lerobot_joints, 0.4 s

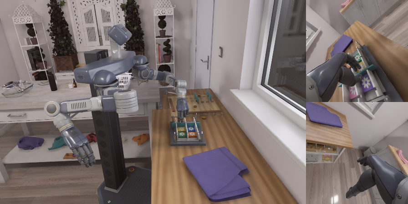R joints 45 101 89 111 -75 -115 -135, 140 -526 202, 0 0 -100, 96 -27 0, 96, tips 15 -12 123, 21 106 124, 4 106 125, -13 107 122, -28 104 102. L joints 63 68 -95 114 82 -58 -23, 394 110 91, 2 -2 -100, -34 94 -2, 16, tips 15 -31 124, 24 -62 126, 6 -62 125, -10 -41 61, -21 -39 57. Torso joints 532. Base. Camera 716 -1077 755, -36 84 -40, 93 37 -5
{"right_j1.pos": 44.5, "right_j2.pos": 100.8, "right_j3.pos": 89.0, "right_j4.pos": 110.8, "right_j5.pos": -75.0, "right_j6.pos": -114.9, "right_j7.pos": -134.7, "right_grip.pos": 100, "right_thumb_x.pos": 15.0, "right_thumb_y.pos": -12.0, "right_thumb_z.pos": 123.1, "right_index_x.pos": 21.1, "right_index_y.pos": 105.7, "right_index_z.pos": 124.2, "right_middle_x.pos": 4.0, "right_middle_y.pos": 106.3, "right_middle_z.pos": 125.3, "right_ring_x.pos": -12.5, "right_ring_y.pos": 106.7, "right_ring_z.pos": 121.6, "right_little_x.pos": -28.1, "right_little_y.pos": 104.4, "right_little_z.pos": 102.2, "left_j1.pos": 63.1, "left_j2.pos": 68.5, "left_j3.pos": -94.5, "left_j4.pos": 113.8, "left_j5.pos": 81.8, "left_j6.pos": -58.3, "left_j7.pos": -22.8, "left_grip.pos": 16, "left_thumb_x.pos": 14.9, "left_thumb_y.pos": -31.5, "left_thumb_z.pos": 124.3, "left_index_x.pos": 23.7, "left_index_y.pos": -62.5, "left_index_z.pos": 125.7, "left_middle_x.pos": 5.8, "left_middle_y.pos": -62.1, "left_middle_z.pos": 125.0, "left_ring_x.pos": -9.6, "left_ring_y.pos": -41.0, "left_ring_z.pos": 61.3, "left_little_x.pos": -21.4, "left_little_y.pos": -38.9, "left_little_z.pos": 56.9, "t1.pos": 532.1, "forward.pos": 0.0, "left.pos": 0.0, "turn_left.pos": 0.0}

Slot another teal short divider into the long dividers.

{"right_j1.pos": 44.5, "right_j2.pos": 100.9, "right_j3.pos": 88.8, "right_j4.pos": 110.8, "right_j5.pos": -75.2, "right_j6.pos": -115.0, "right_j7.pos": -134.5, "right_grip.pos": 100, "right_thumb_x.pos": 14.9, "right_thumb_y.pos": -12.0, "right_thumb_z.pos": 123.1, "right_index_x.pos": 21.1, "right_index_y.pos": 105.6, "right_index_z.pos": 124.3, "right_middle_x.pos": 3.9, "right_middle_y.pos": 106.3, "right_middle_z.pos": 125.3, "right_ring_x.pos": -12.6, "right_ring_y.pos": 106.7, "right_ring_z.pos": 121.6, "right_little_x.pos": -28.2, "right_little_y.pos": 104.3, "right_little_z.pos": 102.2, "left_j1.pos": 78.9, "left_j2.pos": 71.0, "left_j3.pos": -91.9, "left_j4.pos": 112.2, "left_j5.pos": 87.0, "left_j6.pos": -60.3, "left_j7.pos": -25.8, "left_grip.pos": 17, "left_thumb_x.pos": 15.0, "left_thumb_y.pos": -31.2, "left_thumb_z.pos": 124.4, "left_index_x.pos": 23.6, "left_index_y.pos": -62.6, "left_index_z.pos": 125.7, "left_middle_x.pos": 5.8, "left_middle_y.pos": -62.2, "left_middle_z.pos": 125.0, "left_ring_x.pos": -9.6, "left_ring_y.pos": -41.2, "left_ring_z.pos": 65.2, "left_little_x.pos": -20.9, "left_little_y.pos": -39.5, "left_little_z.pos": 59.1, "t1.pos": 530.7, "forward.pos": 0.0, "left.pos": -0.1, "turn_left.pos": 0.0}
